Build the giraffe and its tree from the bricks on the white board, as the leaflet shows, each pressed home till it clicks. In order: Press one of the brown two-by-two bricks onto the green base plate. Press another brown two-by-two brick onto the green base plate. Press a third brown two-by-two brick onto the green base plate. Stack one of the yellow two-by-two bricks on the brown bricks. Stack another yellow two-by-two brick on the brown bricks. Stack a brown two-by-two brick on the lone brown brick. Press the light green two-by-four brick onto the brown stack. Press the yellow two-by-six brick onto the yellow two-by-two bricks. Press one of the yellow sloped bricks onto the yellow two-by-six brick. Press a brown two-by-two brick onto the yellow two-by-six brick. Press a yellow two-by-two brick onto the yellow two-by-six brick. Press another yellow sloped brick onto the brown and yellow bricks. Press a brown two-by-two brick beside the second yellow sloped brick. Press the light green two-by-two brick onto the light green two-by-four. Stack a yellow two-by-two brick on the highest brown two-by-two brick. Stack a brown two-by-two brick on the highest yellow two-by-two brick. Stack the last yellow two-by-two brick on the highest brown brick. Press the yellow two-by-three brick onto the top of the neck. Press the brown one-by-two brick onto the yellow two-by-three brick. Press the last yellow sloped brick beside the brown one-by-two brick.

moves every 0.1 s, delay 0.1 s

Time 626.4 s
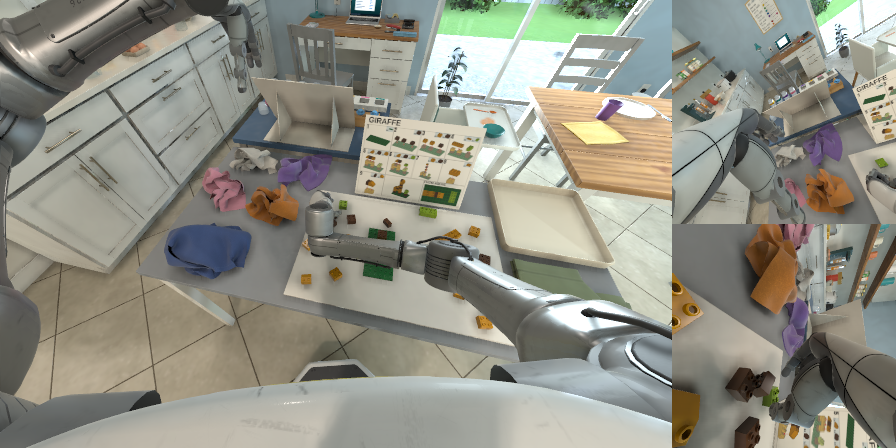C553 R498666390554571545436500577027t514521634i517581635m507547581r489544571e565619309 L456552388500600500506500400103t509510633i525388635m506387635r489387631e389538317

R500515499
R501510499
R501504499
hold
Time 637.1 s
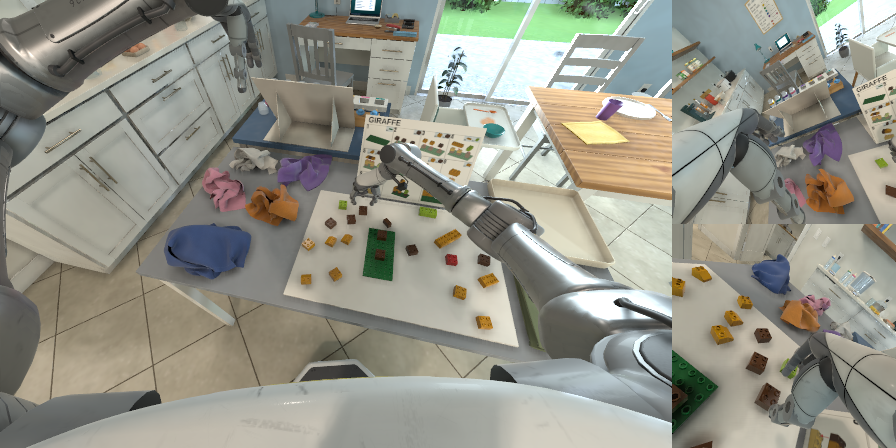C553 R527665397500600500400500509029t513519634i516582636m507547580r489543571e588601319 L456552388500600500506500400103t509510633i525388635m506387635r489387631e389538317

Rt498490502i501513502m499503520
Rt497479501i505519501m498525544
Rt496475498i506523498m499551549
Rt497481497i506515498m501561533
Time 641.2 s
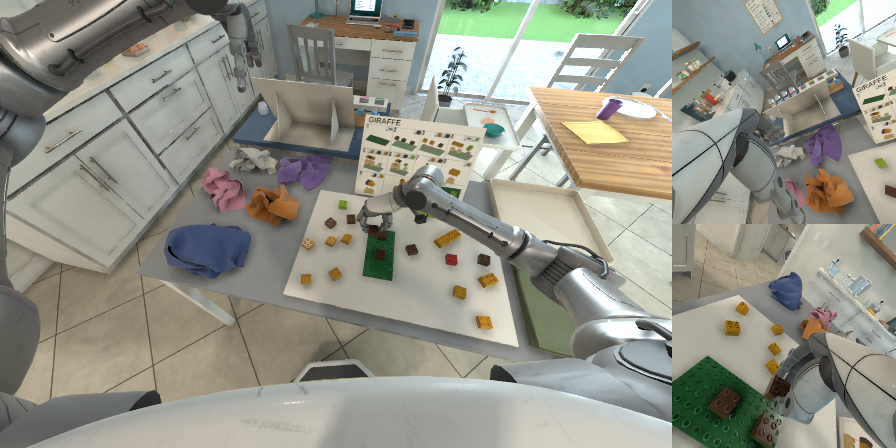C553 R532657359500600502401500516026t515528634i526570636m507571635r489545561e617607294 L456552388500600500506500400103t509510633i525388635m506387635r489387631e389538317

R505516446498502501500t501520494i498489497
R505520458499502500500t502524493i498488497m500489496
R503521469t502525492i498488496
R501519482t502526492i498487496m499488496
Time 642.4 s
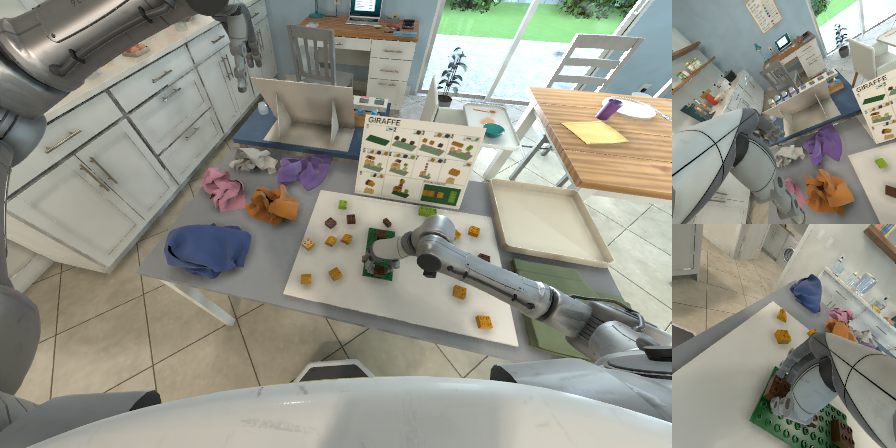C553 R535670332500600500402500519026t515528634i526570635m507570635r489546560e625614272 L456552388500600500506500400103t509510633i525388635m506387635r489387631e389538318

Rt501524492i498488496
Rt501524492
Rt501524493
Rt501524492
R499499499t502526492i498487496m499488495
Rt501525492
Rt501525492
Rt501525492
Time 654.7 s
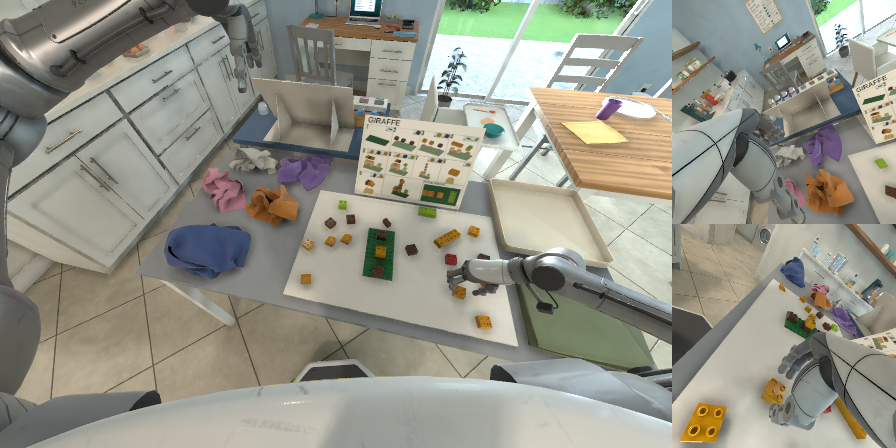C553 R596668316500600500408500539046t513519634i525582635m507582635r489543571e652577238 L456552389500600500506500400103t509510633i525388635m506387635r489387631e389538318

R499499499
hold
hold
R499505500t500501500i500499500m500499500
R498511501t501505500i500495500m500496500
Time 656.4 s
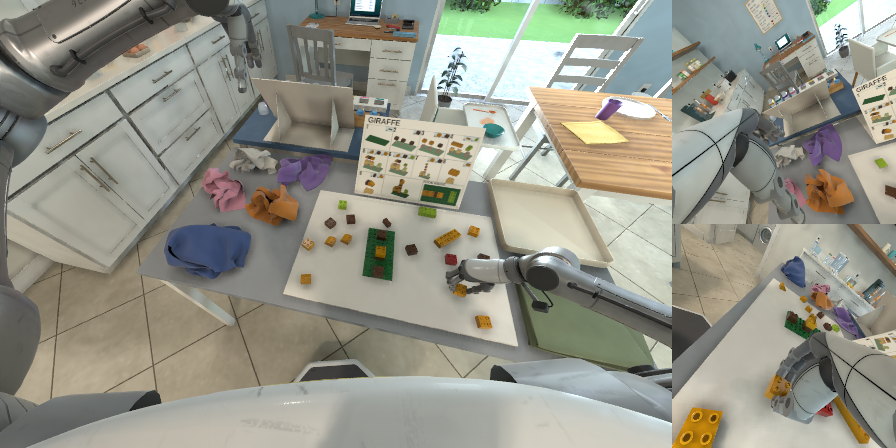C553 R593668317500600500408500539026t515530633i525572635m508572635r489544565e652579239 L456552389500600500506500400103t509510633i525388635m506387635r489387631e389538318

R449481513500495500500t502529489r500501497
R437481516500494500500t502529490i498484495m498486495e483539530
R430484517501493500500t502528490i498485495r500501498e475547537
R428489518501493500500t502528490e468548544
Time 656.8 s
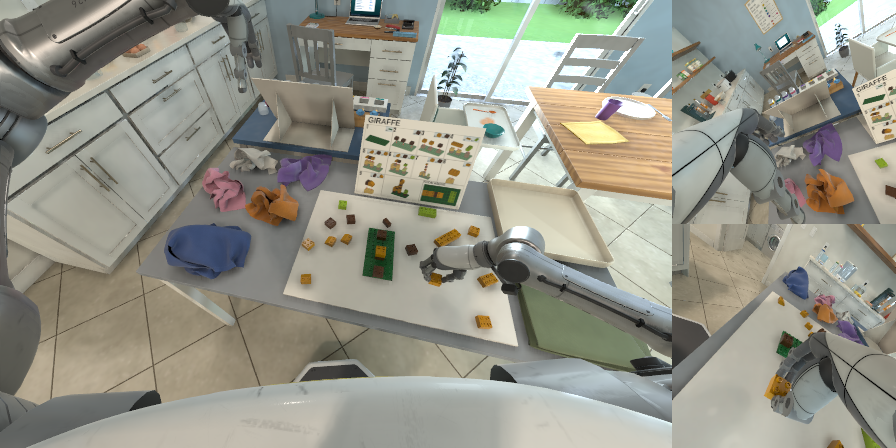C553 R571661323500600500405500531026t515530634i525572635m507572635r489545561e648589247 L456552389500600500506500400103t509510633i525388635m506387635r489387631e389538318

R432495517500494501500t502528490r500502499e464544545
R439500515500494501500t502528491
R451504511501495500500t502527491
R463507508501496500500t502527491
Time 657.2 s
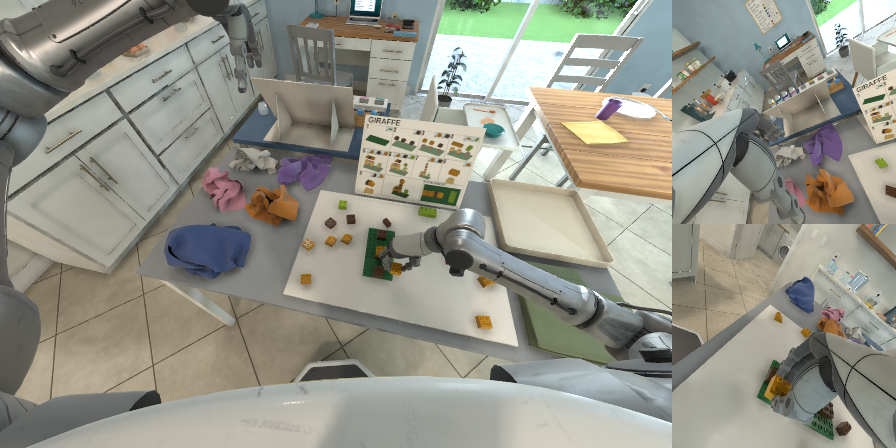C553 R544660330500600500402500522026t515530634i525572635m506572635r489547560e634607265 L456552388500600500506500400103t509510633i525388635m506387635r489387631e389538318

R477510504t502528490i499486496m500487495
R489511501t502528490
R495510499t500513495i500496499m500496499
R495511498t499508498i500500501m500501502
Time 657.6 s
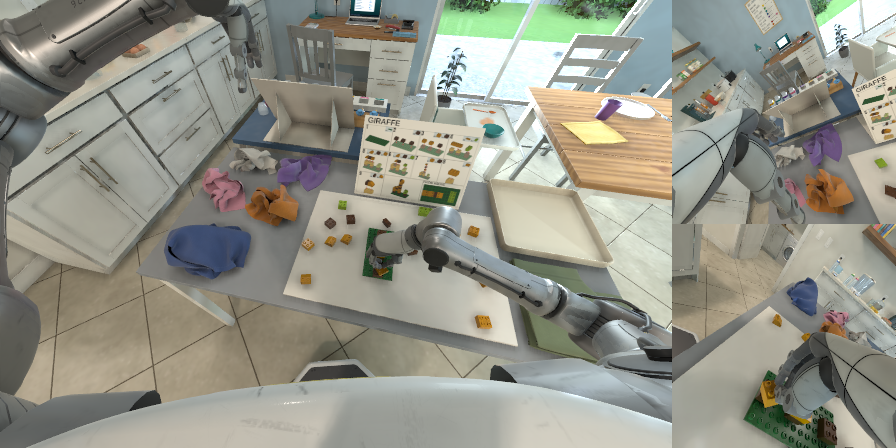C553 R536662333501600501402501520000t518544629i524558631m506559630r489547560e626613272 L456552388500600500506500400103t509510633i525388635m506387635r489387631e389538318

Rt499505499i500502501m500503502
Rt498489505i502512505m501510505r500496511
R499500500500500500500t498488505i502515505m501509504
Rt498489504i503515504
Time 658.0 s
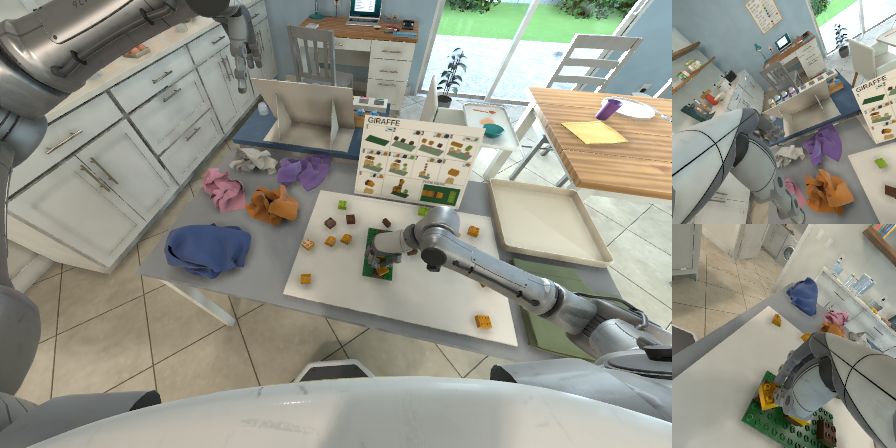C553 R535662333501600501402501520011t516536633i525563634m506564634r489544565e625614273 L456552389500600500506500400103t509510633i525388635m506387635r489387631e389538318

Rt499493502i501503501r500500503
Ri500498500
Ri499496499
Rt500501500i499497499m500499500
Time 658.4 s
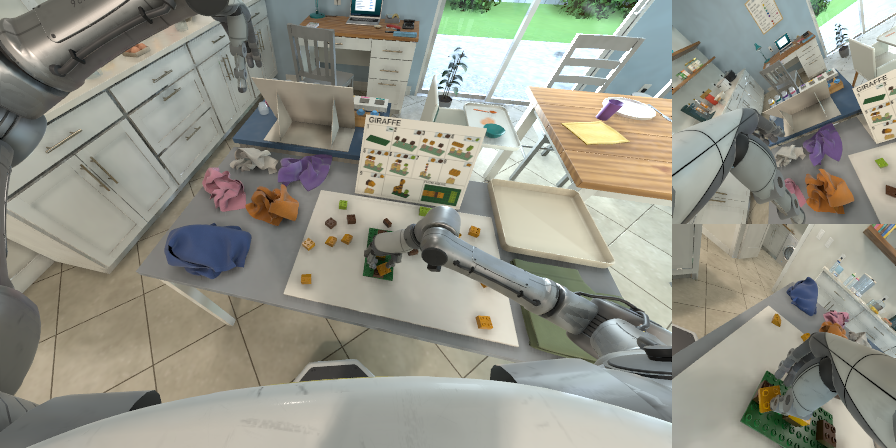C553 R536662333501600501402501520025t515528636i526570636m507568635r489543571e626613273 L456552388500600500506500400103t509510633i525388635m506387635r489387631e389538318

R500495499500499501500t500498499i500502499m500503500
R501489499501497503500t499495499i500506500m500506500
R503487497504490504500t499493498i500510500m500510500
R505490494506482504500t499493499i500511500m500511500
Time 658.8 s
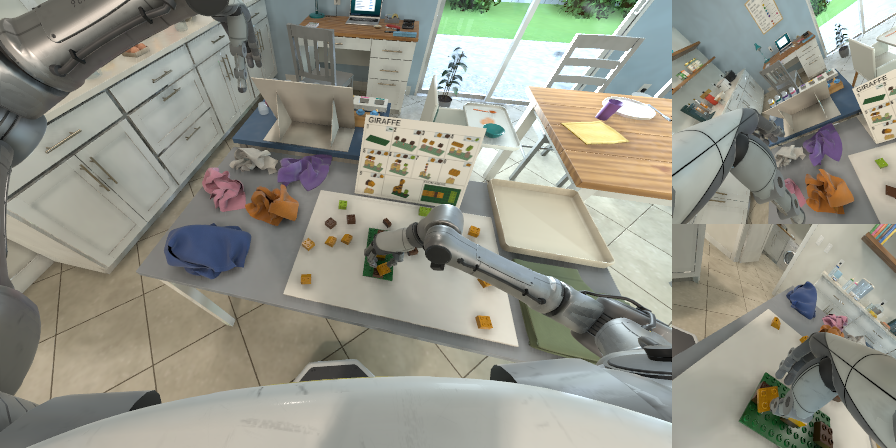C553 R536660333498600502401498516031t514525635i526572635m507572635r489543571e627612272 L456552388500600500506500400103t509510633i525388635m506387635r489387631e389538318

R506493492508474503500i500508500 L500499498
R507495492510469502500
R507497493510471502500
R506499494510478502500
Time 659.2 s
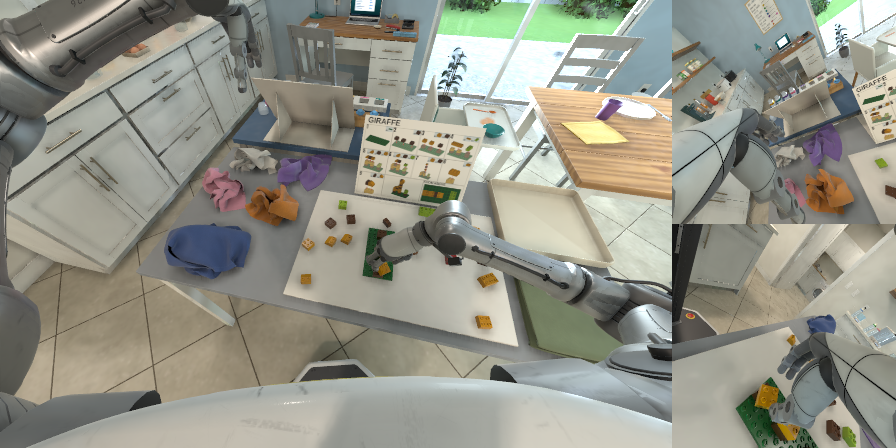C553 R538657331491599514403495477045t514520634i526582635m507582635r489543571e632603276 L456552388500600500506500400103t509510633i525388635m506387635r489387631e389538318

R504504495508486502500
R502509497505493502500
R500510499
R499506499
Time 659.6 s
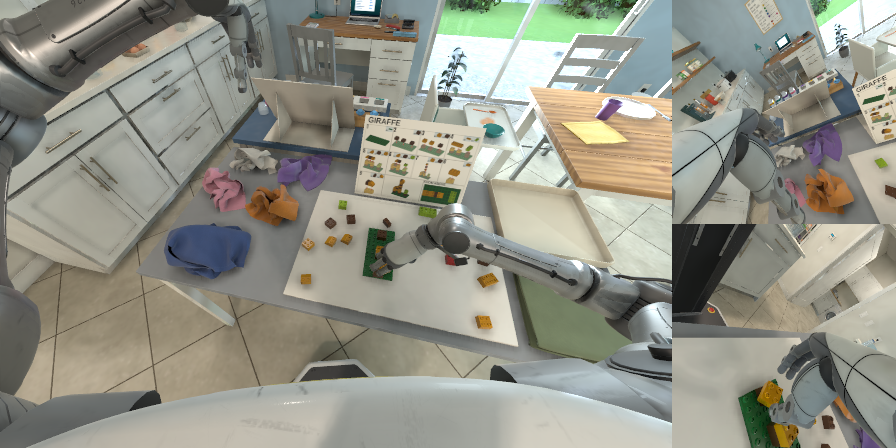C553 R540660330485596522409495459046t514520634i526582635m507582635r489543571e635600276 L456552388500600500506500400103t509510633i525388635m506387635r489387631e389538318

R499503500
hold
hold
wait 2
R502501499500498504500
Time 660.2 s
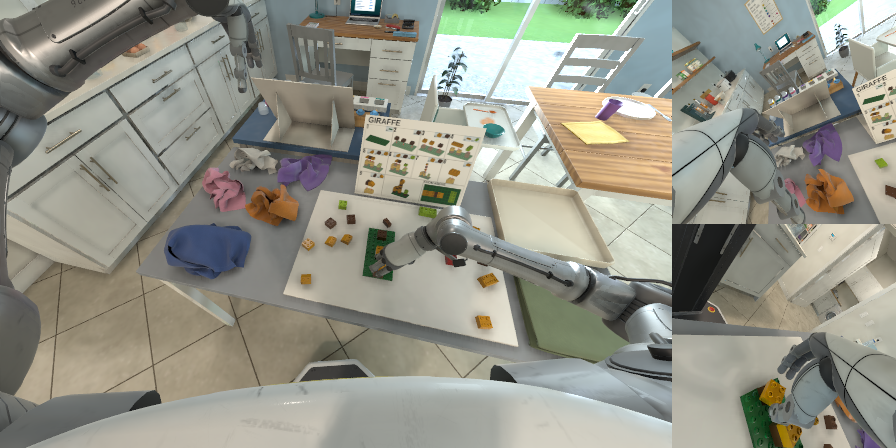C553 R539661330485596522409495459046t514520634i526582635m507582635r489543571e634601276 L456552388500600500506500400103t509510633i525388635m506387635r489387631e389538318

R503503501499497508500
R501507502499498507500
R498510502
R497510501
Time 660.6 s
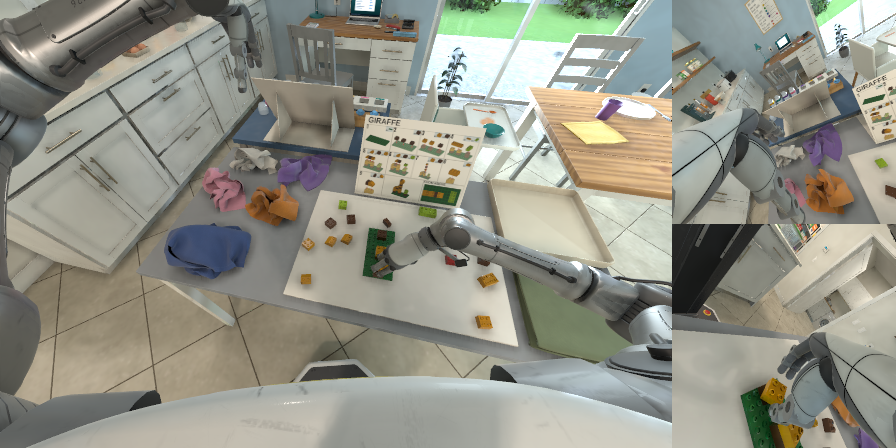C553 R540662330478595520410488457046t514520634i526582635m507582635r489543571e635601275 L456552388500600500506500400103t509510633i525388635m506387635r489387631e389538318

R497507501
hold
R499500499
hold
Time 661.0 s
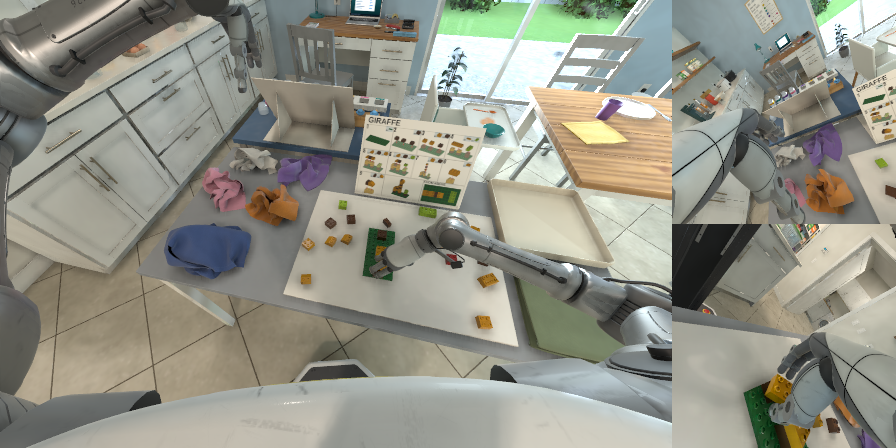C553 R539666331477595520411487457046t514520634i526582635m507582635r489543571e633603275 L456552388500600500506500400103t509510633i525388635m506387635r489387631e389538318

hold
Rt500503500i500499500m500498500
Rt501506500i500495500m500495500
Rt501509500i500492500m500491500
Rt502510500i500489500m500490500
Rt500502500i500499500m500499500
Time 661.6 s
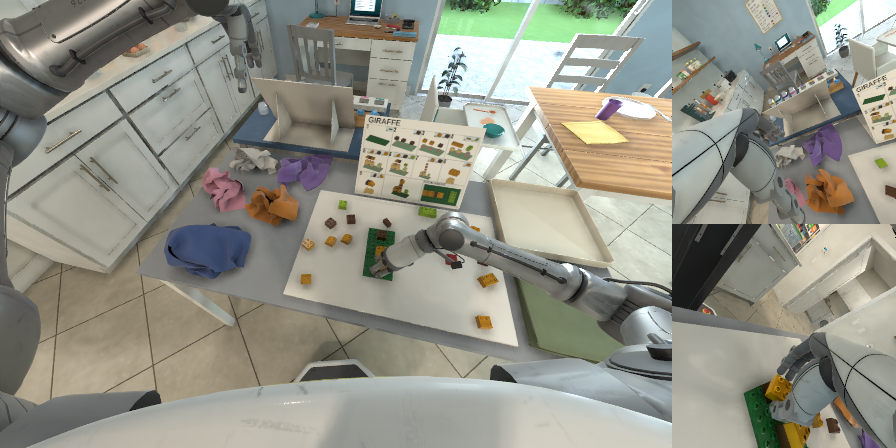C553 R539666331477595520411487457036t514525634i526577635m507577635r489543571e633603275 L456552388500600500506500400103t509510633i525388635m506387635r489387631e389538318

Rt501512497i499495499m500495498r500501498
Rt502524492i498490497m499489495r500500497
Rt503531489i498485496m499485494r500500497
Rt502528489r500500497
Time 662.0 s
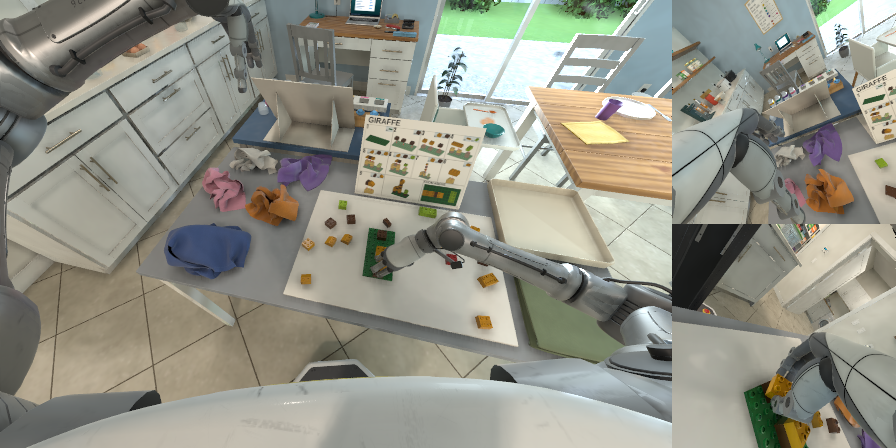C553 R539666331477595520411487457026t515531633i525573635m507573635r489544569e633603275 L456552388500600500506500400103t509510633i525388635m506387635r489387631e389538318

Rt502529489i499484495m499484494r500500497
Rt502529490r500500497
Rt502528490r500500497
Rt502529489r500501497
Rt502529489r500501497
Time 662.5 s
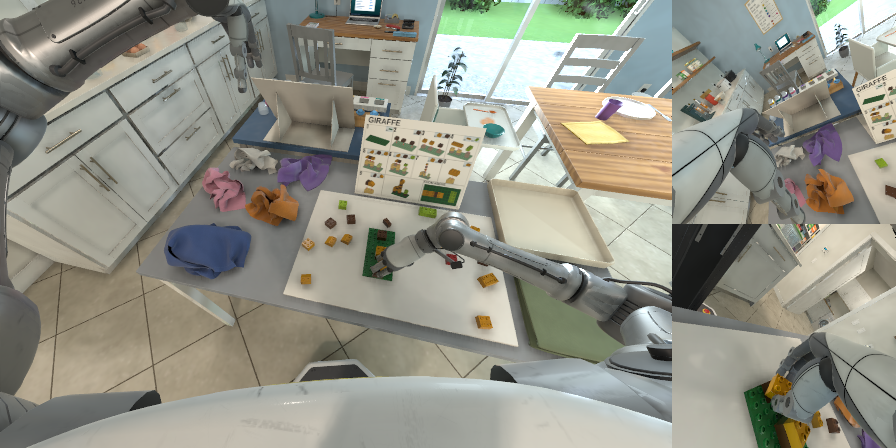C553 R539666331477595520411487457026t515531634i526573635m506573635r489544565e633603275 L456552388500600500506500400103t509510633i525388635m506387635r489387631e389538318

Rt502529489r500501497
R500498499t502529489r500501498
R500496499t502529489
R499493499t502529489r500502499
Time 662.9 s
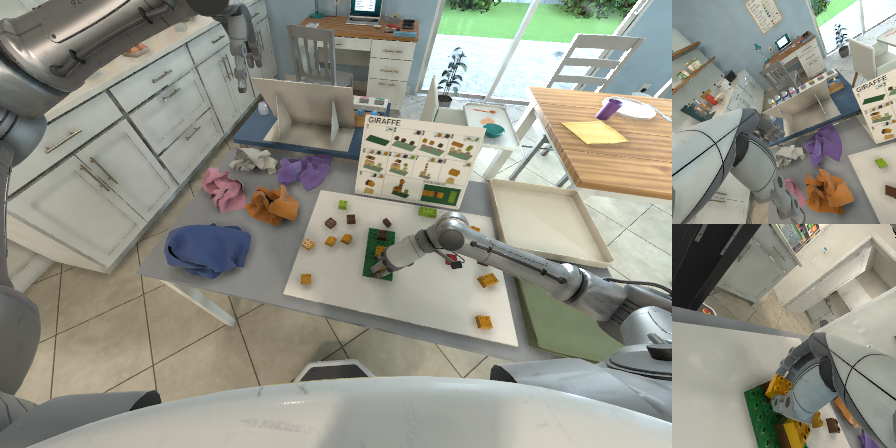C553 R539666331477595520411487457026t515531634i526573635m506573635r489545561e633603275 L456552388500600500506500400103t509510633i525388635m506387635r489387631e389538318

R499489499499500499500t502529489
R499486500496501496500t502529489
R498485500492503492500t502529489
R495489501490511491500t502529489
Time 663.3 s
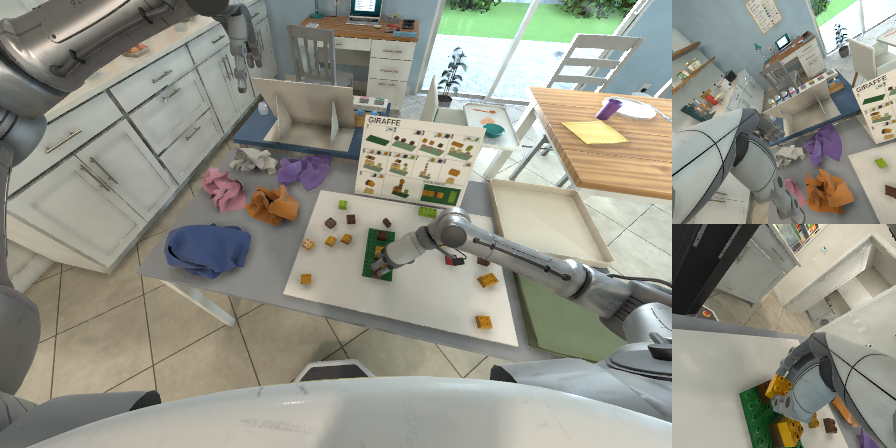C553 R539662331479596518410488458026t515531634i526573635m506573635r489547560e633601277 L456552388500600500506500400103t509510633i525388635m506387635r489387631e389538318

R494494502489519492500t502529489e492507506
R493499501489527492500t501529489e491514498
R492501500490532492500t501529489e489518493
R493501500494529495500t501529489e491519488
